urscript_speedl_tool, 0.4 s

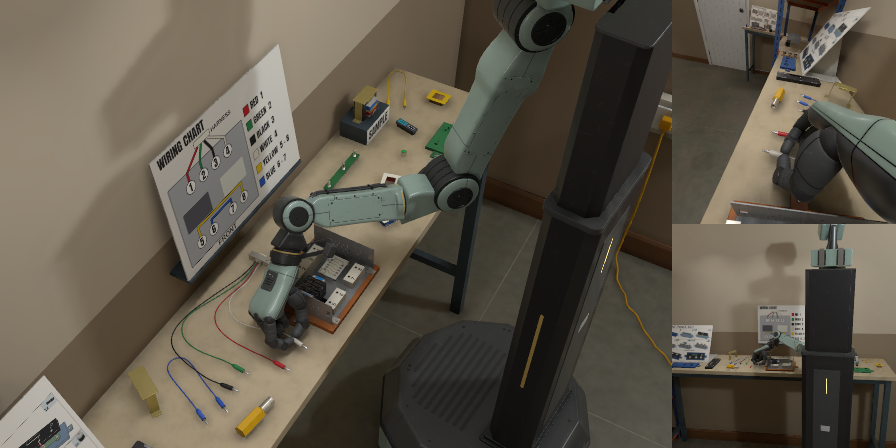R -84 1458 1042, 30 91 -28, -68 0 -73, 0, tips 23 43 129, 25 64 131, 8 53 76, -13 50 68. Base. Camera 1472, 0 73 69, 100 0 0

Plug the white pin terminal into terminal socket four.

speedl(in_tool([0.024, 0.008, -0.102, 0.10, -0.45, 0.12]), a=5)
rq_move(255)
set_thumb([0.002, 0.000, -0.001])
set_index([0.000, 0.000, 0.000])
set_middle([0.000, 0.001, 0.005])
set_ring([0.000, 0.000, 0.004])
set_base([0.000, 0.000, 0.000])
